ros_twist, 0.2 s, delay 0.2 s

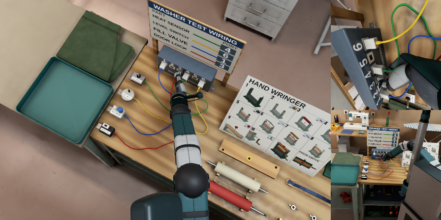R 120 790 81, -2 100 -3, 11 -3 -99, 5, tips 16 30 125, 16 56 126, 6 45 63. Base. Camera 3 245 1337, 3 31 -95, 99 -12 0

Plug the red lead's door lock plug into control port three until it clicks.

twist: {linear: {x: -0.003, y: -0.005, z: 0.003}, angular: {x: 0.00, y: 0.00, z: 0.00}}
gripper: {position: 0.006}
thumb: {thumb_x: -0.007, thumb_y: -0.053, thumb_z: 0.010}
index: {index_x: -0.008, index_y: 0.055, index_z: 0.012}
middle: {middle_x: 0.000, middle_y: 0.000, middle_z: 0.000}
cmd_vel: {linear: {x: 0.000, y: 0.000}, angular: {z: 0.00}}
